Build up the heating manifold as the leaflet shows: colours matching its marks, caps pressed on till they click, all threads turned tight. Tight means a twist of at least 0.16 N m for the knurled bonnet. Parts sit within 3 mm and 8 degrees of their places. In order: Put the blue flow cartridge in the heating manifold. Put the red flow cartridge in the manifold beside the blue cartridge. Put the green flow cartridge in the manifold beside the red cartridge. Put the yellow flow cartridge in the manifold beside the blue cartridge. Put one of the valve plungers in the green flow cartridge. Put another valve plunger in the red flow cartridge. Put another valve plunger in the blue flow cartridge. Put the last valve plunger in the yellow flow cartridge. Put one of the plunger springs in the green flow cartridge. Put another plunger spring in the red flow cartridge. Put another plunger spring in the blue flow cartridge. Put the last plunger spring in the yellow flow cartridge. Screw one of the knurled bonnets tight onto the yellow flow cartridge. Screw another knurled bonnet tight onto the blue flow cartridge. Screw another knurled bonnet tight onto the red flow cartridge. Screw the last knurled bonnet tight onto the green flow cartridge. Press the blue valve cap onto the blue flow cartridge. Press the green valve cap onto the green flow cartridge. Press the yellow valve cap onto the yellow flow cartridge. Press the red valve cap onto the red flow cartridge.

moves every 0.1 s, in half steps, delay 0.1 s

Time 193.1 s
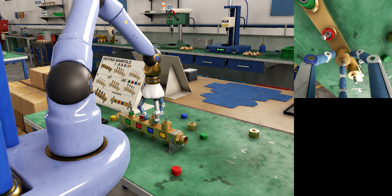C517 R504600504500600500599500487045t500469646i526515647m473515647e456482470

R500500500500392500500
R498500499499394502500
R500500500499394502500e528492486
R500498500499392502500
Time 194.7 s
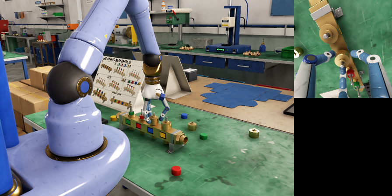C517 R504600505500600500400500504045t500469646i527515647m473515647e483477455

R498500499500498500500
hold
Rt500502500i496498499m503499499
Rt500504500i494497499m505498499
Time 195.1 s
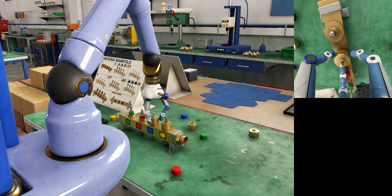C517 R504600504501600500400501495045t500469646i527515647m473515647e484477455

Rt500504500m505498500
Rt500504500i496498500
Rt500499500i496498500m499500500
Ri496498500
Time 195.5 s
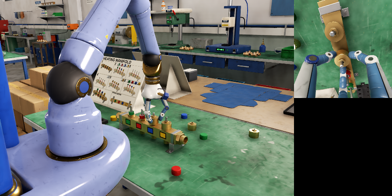C517 R504600505501600500400501495037t500472647i521512647m477514647e484477455

Rt500504498i497498498m505497498
Rt500510497i491495496m512493496
R502500501500506500500t500511497i489494495m513492495
R500500500500534500500i489494495
R500500500500564500500e477498513
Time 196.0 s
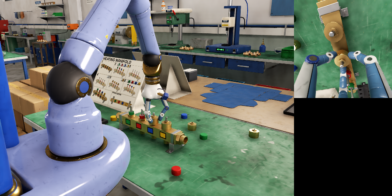C517 R504600504500600500400500500034t500474646i520511646m478514646e484477455

R500500500500588500500i488493494m512491494
R500498500500598500500t500511496i486492493m514490494
R501498498500604500500t500512495i485492492m516489492
R501500498498604499500t500513495i484491492
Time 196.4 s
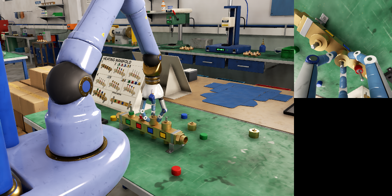C517 R504600505500600500422500562034t500474646i519511646m478514646e478476458

R501500498498604499500
R501498498500604500500
R502498496500606500500
R502500496498606499500e464506519
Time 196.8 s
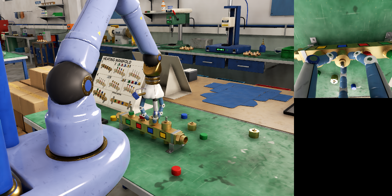C517 R504600505500600500489500599033t500475646i519512646m478515646e473477461

R502498496498604499500t500511496i485491493m516487492
R502498496500604500500
R502500496500604500500
R500500496498606499500i483492492m514487492
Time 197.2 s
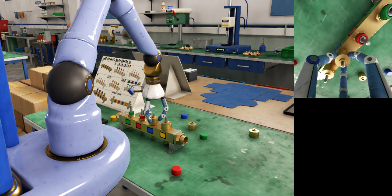C517 R504600505499600500563500577033t500475646i520511646m479515646e466478465

R500498496498606499500
R500498496500606500500e464512517
R499500493500604500500
R498498495498602499500
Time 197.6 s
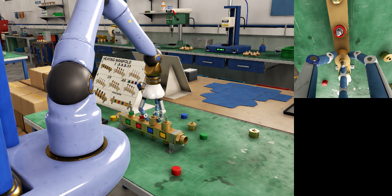C517 R504601505499600501600501509033t500475646i520512646m479514646e459481469

R498498495498604499500
R498498495500606500500i482493491
R497498496500604500500
R497498496498604499500e463522518
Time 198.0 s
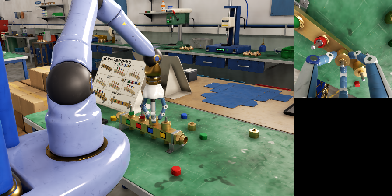C517 R504601505500600501577501436033t500474646i520511646m479514646e453484472

R497498496498604499500
R496498498500604500500
R498498499500606500500
R498498499500598500500e468528517
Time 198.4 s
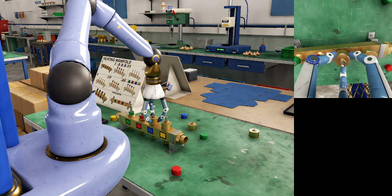C517 R504601505500600500508500400033t500474646i519512646m479513646e446489475

R498498499500560500500
R498498499500522500500
hold
hold
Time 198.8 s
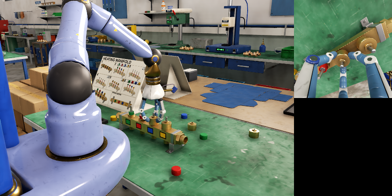C517 R504601504500600501471501404033t500474646i519512646m478513646e442492478

R497498501500496500500t501510497i488494495m512491495
R497498501500490500500t500503499i496498499m504497499
R497498501500478500500t500499500i501500500m499500500
R500498500497460501500t500499500i501500500m499501500
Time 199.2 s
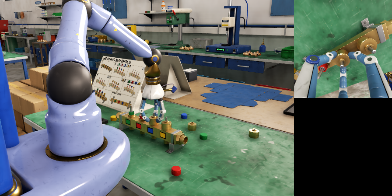C517 R504601505501600501476501403035t500474647i520512647m478514647e442492478

R500498500497432501500t500498499i501500499m498501499
R500500500500406500500t500498499i501500499
R498500499502394501500t500497500i502501499m497502500
R498500499499392502500i502501499m498501500
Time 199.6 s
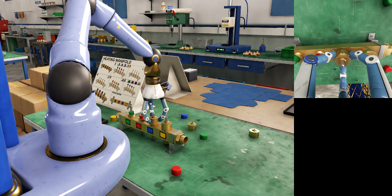C517 R504601505500600500532500405040t500471646i522514646m476515646e446489476

R500498500499394502500i502501500e528482486
R500498500500392500500i501500500
R501500498500392500500i502501500
R501500498500392500500i502501501
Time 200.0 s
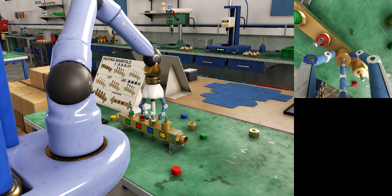C517 R504601505500600500591500458044t500469647i524515646m474515646e452484472

R500500500499394502500
R500498500499394502500m499500501
R500500500499392502500i501500500e529488484
R498500499501394503500
